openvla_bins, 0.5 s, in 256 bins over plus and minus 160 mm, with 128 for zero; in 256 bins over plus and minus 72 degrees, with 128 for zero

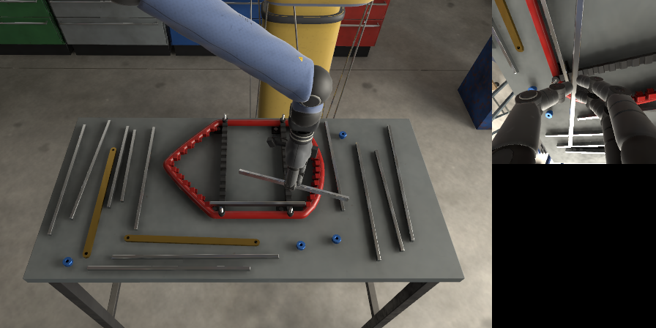R 136 51 1105, -3 68 74, 30 -70 65, 3, tips 0 -13 175, 15 13 178, -15 13 178. Base. Camera 1881, 1 -59 -81

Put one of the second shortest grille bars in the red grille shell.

55 140 145 125 112 105 0 128 128 128 128 128 128 128 128 128 128 128 128
